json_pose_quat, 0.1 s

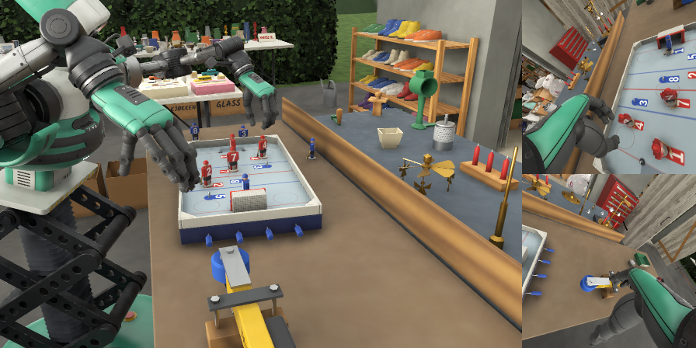R 457 -405 227, -1 0 -100, 97 -25 -1, 96, tips 15 -12 123, 21 106 124, 4 106 125, -13 107 122, -28 104 102. L 545 176 132, 0 0 -100, -86 51 0, 28, tips 15 -25 124, 24 -69 125, 6 -68 125, -10 -41 66, -21 -39 59. Base. Camera 674 -965 468, -10 91 -39, 99 10 -3
{"right": {"position": [0.457, -0.405, 0.227], "rotation": [0.003, -0.791, -0.612, 0.001], "gripper": 0.096, "thumb": [0.015, -0.012, 0.123], "index": [0.021, 0.106, 0.124], "middle": [0.004, 0.106, 0.125], "ring": [-0.013, 0.107, 0.122], "little": [-0.028, 0.104, 0.102]}, "left": {"position": [0.545, 0.176, 0.132], "rotation": [0.000, -0.495, 0.869, 0.000], "gripper": 0.028, "thumb": [0.015, -0.025, 0.124], "index": [0.024, -0.069, 0.125], "middle": [0.006, -0.068, 0.125], "ring": [-0.010, -0.041, 0.066], "little": [-0.021, -0.039, 0.059]}, "base": [0.000, 0.000, 0.000]}

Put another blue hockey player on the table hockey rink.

{"right": {"position": [0.457, -0.404, 0.227], "rotation": [0.002, -0.791, -0.612, 0.001]}, "left": {"position": [0.525, 0.229, 0.132], "rotation": [0.000, -0.421, 0.907, 0.000], "gripper": 0.029, "little": [-0.022, -0.039, 0.059]}}
